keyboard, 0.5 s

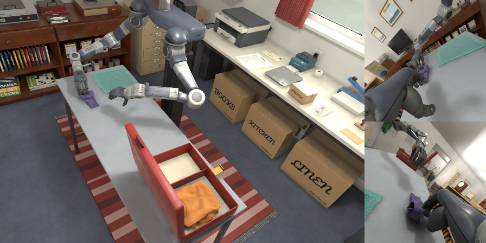R -473 1081 1338, 20 88 -42, 39 -47 -79, 9, tips 15 37 123, 20 60 125, 4 62 125, -13 57 121, -27 59 110. L -238 1013 1209, -22 96 16, 78 27 -57, 59, tips 15 -10 124, 21 -84 125, 4 -84 125, -13 -85 122, -28 -87 109. Base. Camera 1120, 9 68 73, 99 -13 0

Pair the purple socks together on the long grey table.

R> d6 r9 s7 i12 q3 j6 x9 thumb 0 1 0
